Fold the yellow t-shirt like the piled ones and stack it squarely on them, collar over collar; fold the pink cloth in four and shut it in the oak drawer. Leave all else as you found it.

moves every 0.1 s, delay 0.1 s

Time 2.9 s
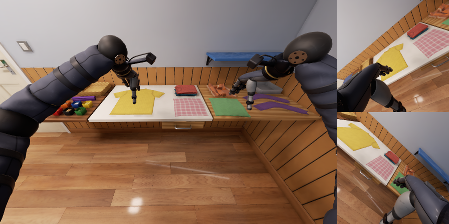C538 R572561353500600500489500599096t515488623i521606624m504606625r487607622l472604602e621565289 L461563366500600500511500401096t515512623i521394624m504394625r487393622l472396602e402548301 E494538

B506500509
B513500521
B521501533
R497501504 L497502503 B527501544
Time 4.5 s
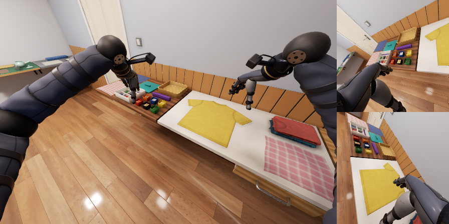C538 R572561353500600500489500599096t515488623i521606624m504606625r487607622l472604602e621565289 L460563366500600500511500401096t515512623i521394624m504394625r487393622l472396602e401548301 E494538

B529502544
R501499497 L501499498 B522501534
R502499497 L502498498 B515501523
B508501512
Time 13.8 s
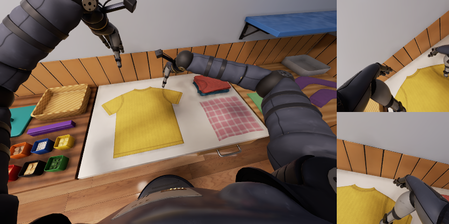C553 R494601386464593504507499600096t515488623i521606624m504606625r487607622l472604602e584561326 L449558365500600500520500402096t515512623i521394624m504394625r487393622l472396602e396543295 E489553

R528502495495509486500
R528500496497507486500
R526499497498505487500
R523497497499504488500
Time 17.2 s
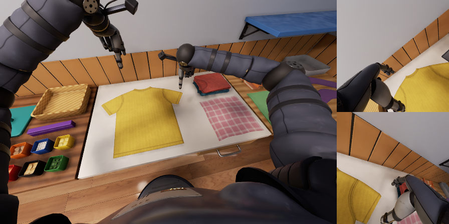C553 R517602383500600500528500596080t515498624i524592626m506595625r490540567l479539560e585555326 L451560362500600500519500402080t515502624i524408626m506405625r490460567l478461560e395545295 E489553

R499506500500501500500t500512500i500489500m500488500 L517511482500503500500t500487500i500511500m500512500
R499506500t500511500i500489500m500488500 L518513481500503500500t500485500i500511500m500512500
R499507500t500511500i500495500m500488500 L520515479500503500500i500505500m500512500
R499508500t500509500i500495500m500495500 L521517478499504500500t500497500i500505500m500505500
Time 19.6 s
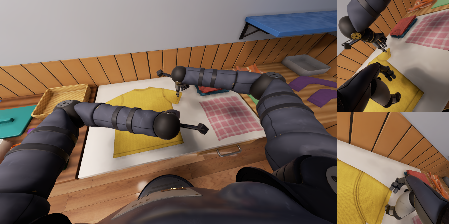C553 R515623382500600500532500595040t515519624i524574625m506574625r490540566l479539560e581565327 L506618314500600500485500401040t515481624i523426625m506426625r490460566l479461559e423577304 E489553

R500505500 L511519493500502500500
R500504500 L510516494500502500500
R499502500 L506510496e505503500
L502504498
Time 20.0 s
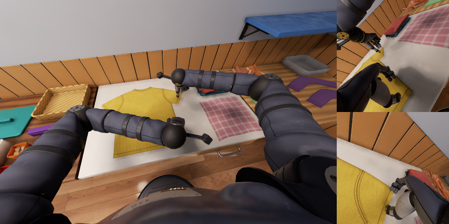C553 R514625382500600500533500594040t515519624i524574625m506574625r490540566l479539560e580566327 L511625312500600500482500402040t515481624i523426625m506426625r490460566l479461559e427580303 E489553

R500500500
hold
hold
R500501500 L500501500
R500504500 L499504500
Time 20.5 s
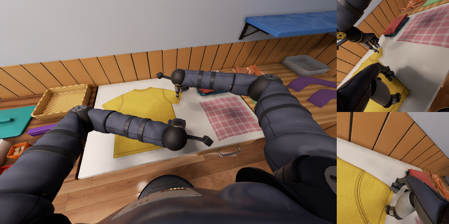C553 R514625382500600500533500594040t515519624i524574625m506574625r490540566l479539560e580566327 L511626312500600500482500402040t515481624i523426625m506426625r490460566l479461559e427580303 E489553

R500506500 L498506500
R500507499 L498506501
R500506499501500500500 L498506500
R500505500 L498506500
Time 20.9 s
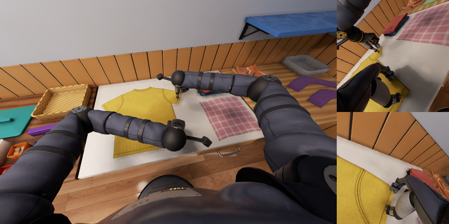C553 R514628382500600500533500594040t515519624i524574625m506574625r490540566l479539560e580568327 L510628312500600500482500402040t515481624i523426625m506426625r490460566l479461559e426581303 E489553

R500503500 L499503500500500499500
L500501500
hold
hold
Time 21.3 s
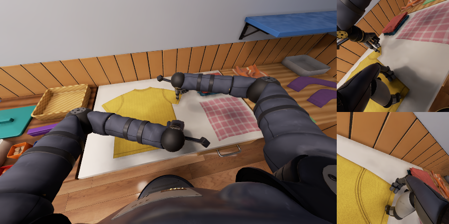C553 R514629382500600501533499594040t515519624i524574625m506574625r490540566l479539560e580568327 L510629312500600500482500402040t515481624i523426625m506426625r490460566l479461559e425582302 E489553

hold
R500501500 L500500500
R500502500 L500501500
R500503500 L500502500
R500503500
R500504500 L500501500
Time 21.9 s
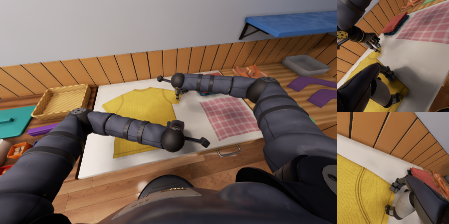C553 R514630382500600501533499594040t515519624i524574625m506574625r490540566l479539560e580569327 L510630312500600500482500402040t515481624i523426625m506426625r490460566l479461559e425582302 E489553

R500504500 L500501500
Rm500501501 L500502500
hold
Rt501501501m501501501
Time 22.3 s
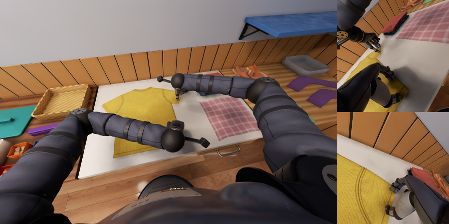C553 R514630383500600501533499594040t514519624i524574625m506574625r490540566l479539560e580569327 L510630312500600500482500402040t515481624i523426625m506426625r490460566l479461559e425583303 E489553

Rm501502501
hold
Lt500500501
Rt501503500i500498500m500499500 Lt500498501i500502500m500502500
Rt501507499m500497499 Lt500492499i500503500m500504499r500500499
Rt502515497i499494499m499493498r500500497l500500498 L500502501t501481496i500509499m500509498r500500497l500500498
Rt502520495i499492498m499491497l501500497 Lt502476494i499511498m500511497l501500497
Rt501513497i499494499m500494499r500500497 Lt501487496i499508498m500507498r500500497
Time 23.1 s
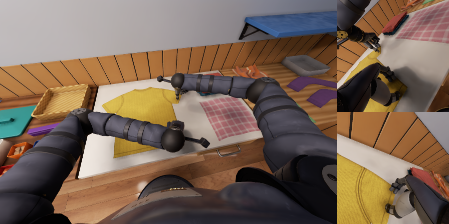C553 R514630383500600501533499594026t516528623i523570625m506569624r490540564l479539559e580569327 L510630312500600500482500402021t515468622i523432625m506432624r490460564l479461558e425583302 E489553

R500503499t500503499i500498500m500498500r500500497l501501497 L500501500t500499500i500503500m500503500r500500497l501499497
Rt499496502m500501501 L500501500t499506503r500500497
R500503499t499494502i501501501m500501501r500500497l500500498 L500502500t499507503i501498501m500499501r500500497l500500498
R500504499t499495502r500501498l500500498 Lt500505502m500500501r500499497l500500498
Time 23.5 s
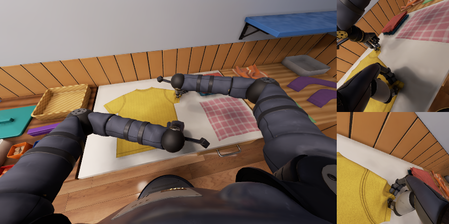C553 R514630383500600501533499594016t516535622i523567624m506566623r490540561l479540555e580569327 L510631312501600500482500402011t516463622i523438624m506437623r490460561l479460555e425583302 E489553

Rl500501499 Lt500504501i501499501r500499499l500499499
R500505499t500497501m500501501r500501500l500501500 L500503500i500499501m500500501l500499500
Rt500496501r500500501l500500501 Lt500505501i500498501m500499501r500499501l500500501
Rt500494501i500502501m500502501r500500502l500500502 Lt500507502i500496501m500496501r500500502l500500503
Rt500492501m500503501 L499503500t500509502i501494501m500494501r500502503l500500503
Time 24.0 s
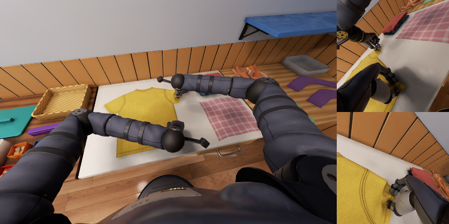C553 R514630383500600502533499594019t515532623i523567625m506566624r490541560l478540554e580569327 L510631312501600501482501402015t515467623i523437625m506437624r491459560l479460554e426583302 E489553

Ri500503501m500504501r500500502l500500502 Lt500509501r499501506l500500503
R500505500t499493501r500500502 Lt500509501i501494500m500495501
Rt499494501m500503501r500500502l500500502 L500503500t500509501r500499503l500500502
Rt500494501i501503500m500503501r500500502 Li500496500
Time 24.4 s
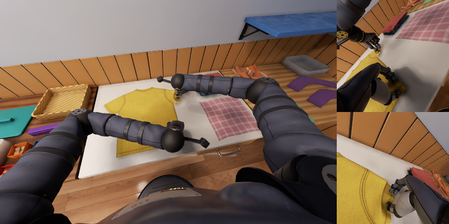C553 R514630383500600501533499594026t515526624i523568625m506568625r490541563l478540557e580569327 L510630312501600501482501402027t515473623i524431625m506431625r490460566l478460558e425583303 E489553

R500504499t500498501i501500500m500500501r500499503l501499503 Lt500503501i500500501m500500501l501501502
Rt501506500i500497500m500498500l501499501 Lt501492499i499504499m500503499r500500499l501501500
Rt502518495i499491498m500492497r500500499l501500499 Lt502478494i499511497m500510497r500500497l500500498
Rt503529490i498486496m500487495r500500497l500500497 L499503501t504466487i498517495m500515494l500500497
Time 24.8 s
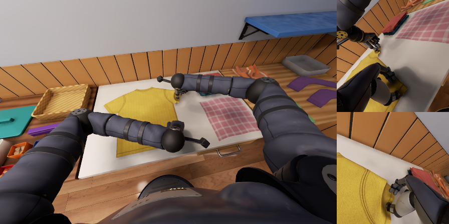C553 R514630383500600501533499594019t516531623i523565625m506566624r490540565l479539559e580569327 L510630312500600500482500402018t515467623i523434624m506435624r490460565l479461558e426583302 E489553

Rt502525490i498487496m500488495l501500497 Lt503471488i498515496m500514495r500500497
R500503500t501514495m500492498r500500497l500500498 Li499510497m499510496r500500497l501499498
R500503499t501508497i500494499m500495499r500500497l501501498 L500501500t501486494i499510497m499508497r500500497l501499498
Rt500505499i500495500m500497500l500500498 L500503500t501490496i499508498m499507498r500500497l501499498
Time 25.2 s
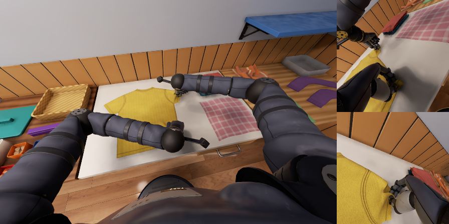C553 R514631383500600501533499594000t517545619i522558623m506558622r491540561l479540555e580569327 L510631312501600500482501402000t517455619i523439623m506441622r490460561l479460555e425583302 E489553

Rt500501500i500497500m500498500r500500497l500501498 Lt500496499i499505499m500504499r500500497l500500498
R500505500t499498502i500498500m500499501l500500498 Lt499501501i500503500m500502500l500500498
Rt499498502 Lt499502502i500502500m501501501r500499497l500500498
R500505499t499497502i500500501m500500501 Lt499503502l500499498
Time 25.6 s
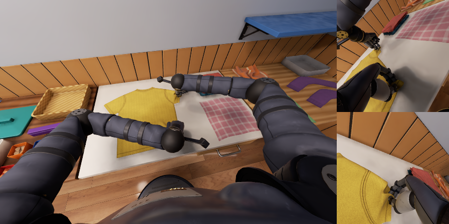C553 R514631383500600502533499594000t516542621i523557624m506557623r491540558l479540553e580569327 L510631312501600501482501402001t516457621i523440624m506441623r491460558l479459553e425583302 E489553

Rt499492503i501503502m500502502r499500508l500499507 Lt500501501i500502500
Rt499497501i501503501m500501501r499500507 Lt501492498i499506499m500505499r499498500
R500505499t500505499i500499500m500498500r500501504l500500503 Lt501485493i499509497m499508496r499498500
Rt501516494i499494498m499493497r500501498l500501498 L500503500t503473486i498516494m499514493
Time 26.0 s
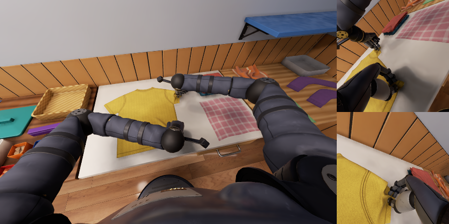C553 R514630383500600502533499594002t516540623i523557624m506558624r490540565l479539559e580569327 L510631312501600501482501402000t516457622i523441624m506443624r490458557l478458551e425583302 E489553

Rt503525488i498489495m499488494 Lt504470483i497518493m499516492r500499499
R500504499t505532481i497484492m499484491r500500497l501501498 Lt504470482m499516492
Rt505533480m499484491r500500497l501501498 Lt504469481i497519492m498517492
Ri498484493m500485492l501501498 Lt504468480i498520491
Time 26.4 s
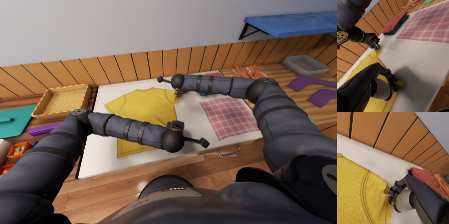C553 R514631383500600501533499594000t516544622i522556624m505554622r490540561l479541555e580569327 L510631312501600501482501402000t516457622i522441625m507444624r490457556l478458551e425583302 E489553

R501504500i498483493r500500497l500500498 Lt504468481m498517491
R500505500l500500498 Lm504514492
R500505500t505532481r500501497l500500498 L499503500
Rl500501498 Lt504467480i499521491m499515491
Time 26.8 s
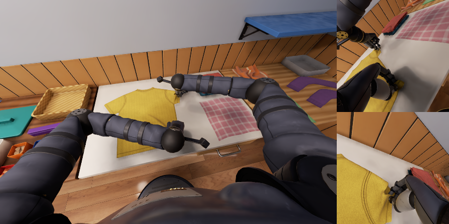C553 R514631383500600502533499594000t515545621i521556624m502552622r490541558l479541553e580569327 L510631312501600501482501402000t517457622i521441625m505446623r490457556l478458551e425583302 E489553

Ri499482492
Rr500501499l500501499
Rt505532480m503488493
Rt503531481i492483493m502489494r499501499 Lm500514492
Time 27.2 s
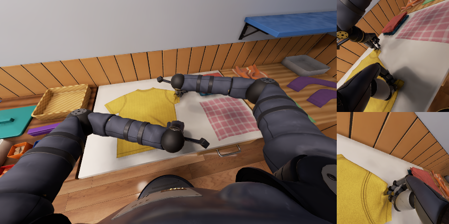C553 R514631383500600501533499594000t518547621i529555624m503550621r490542556l478542551e580569327 L510631312501600501482501402000t516456622i517441624m505447623r490457556l478458551e425583302 E489553

Rr499501499
hold
Ri498479490m500488493
Rt502531481r500501500
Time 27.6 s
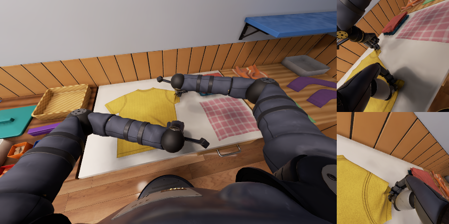C553 R514630383500600502533498594000t519547621i519559625m505550621r490543556l478542551e580569327 L510631312501600501482501402000t516457622i518442625m507447623r490457556l478458551e425583302 E489553

Rm499488493
hold
hold
Ri502477490
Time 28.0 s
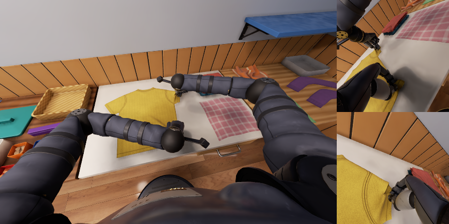C553 R514630383500600502533498594000t519547621i519559625m506550622r490543556l478542551e580569327 L510631312501600501482501402000t516457622i518442625m507447623r490457556l478458551e425583303 E489553

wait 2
R500501500498499499500 L500501501499500500500
R499496500497498498500t501531480 L500498501
R498489500498497497500 L499495500499500498500
R496482500500496496500 L499491499500500497500
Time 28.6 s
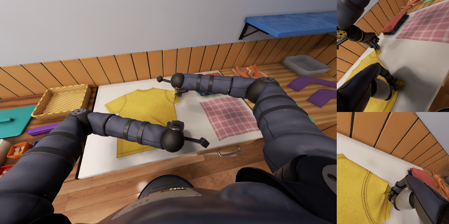C553 R514629382502600499531500595000t520547621i520559626m507549621r490543556l478542551e579568327 L510630312501600500482500402000t516457622i518442625m507447623r490457556l478458551e425583302 E489553

R494479498501495496500 L498490499501499497500
R493480498501495496500 L497490499501499497500
R492482499501496496500 L497492500500499496500
R490483499500496496500 L496492500500499496500
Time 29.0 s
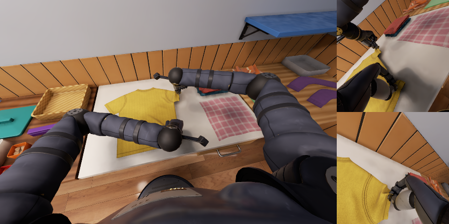C553 R512621382508600501525497597000t520547621i520559626m507549621r490543556l478542551e577564328 L509626312506600501483502401000t516457622i518442625m507447623r490457556l478458551e422582301 E489553

R488483497500495496500 L495492499501499497500
R486483497500495496500 L495492498501499497500
R486485496500495495500e487488505 L495493498501500497500
R484486497500496496500 L495494499500500497500
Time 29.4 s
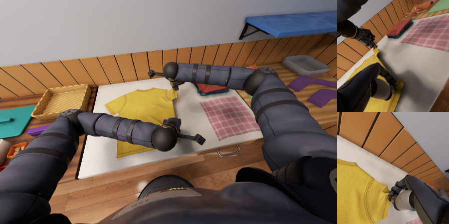C553 R507614381514599502518496598000t520547621i520559626m507549621r490543556l478542551e572560330 L507622311511599502485503401000t516457622i518442625m507447623r490457556l478458551e418582300 E489553

R483488497500496496500 L494494499500499496500
R482488496500495496500 L494494499501499496500
R482489495500495496500 L494495498501499497500
R481490495500496496500 L493495499501499497500
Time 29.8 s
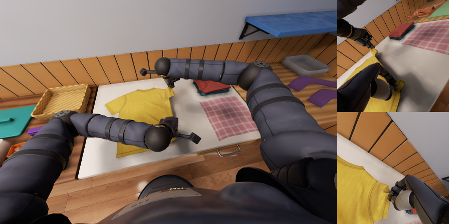C553 R500608379520598503511495599000t520547621i520559626m507549621r490543556l478542551e565556332 L505620311516599503486505401000t516457622i518442625m507447623r490457556l478458551e414582299 E489553

R480493496500496496500 L493496498500499497500e488497497
R479494496500495495500 L492497498500499497500
R479495495500495495500 L492498498501500496500
R479496495500496496500 L493498499501500496500
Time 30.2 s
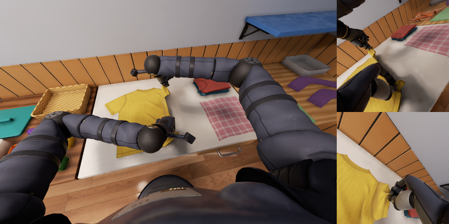C553 R492605377526596504504494600000t520547621i520560626m507549621r490543556l478542551e556555333 L502618310521598504487506401000t516457622i518442625m507447623r490457556l478458551e408581297 E489553

R479498495500496496500e477494501 L493499499500499497500
R479500495500496496500 L493499498500499497500
R479501495499495496500 L492500498501499497500
R480502495499496496500 L492501499501499497500
